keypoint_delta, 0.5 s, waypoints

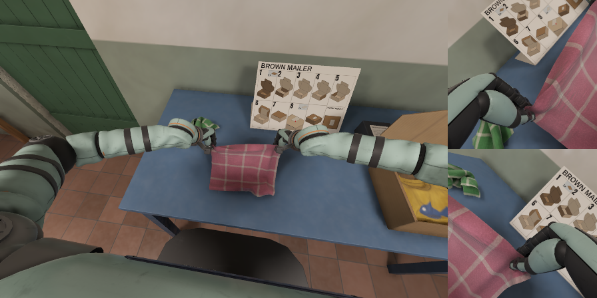R 191 558 393, -17 99 2, -3 -3 100, 0, tips 13 34 105, 17 43 106, 4 40 106. L -45 572 410, 17 98 -3, -39 4 -92, 0, tips 13 -33 105, 18 -43 106, 3 -37 105. Base. Head 9 54. Camera 704, 0 82 57, 100 0 0

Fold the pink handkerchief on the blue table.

R506518539500501500500501500t501514495i499491497m500495497 L505513534498501496502500505t501488496i499508497m500502499
